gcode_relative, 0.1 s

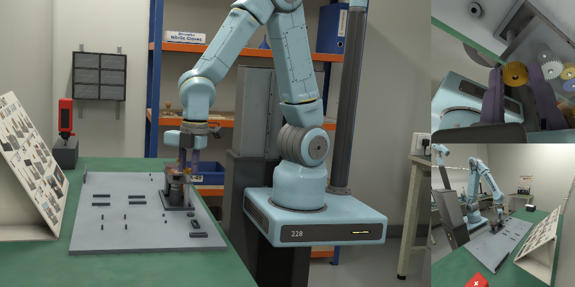R 139 -322 114, 0 0 -100, -66 -75 0, 23. Base. Camera 1245 -527 383, -96 23 -18, 22 97 6

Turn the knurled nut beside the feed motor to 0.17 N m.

G91 G1 X1.1 Y-1.8 Z0.0 A-0.1 B0.0 C-11.3 S17.4
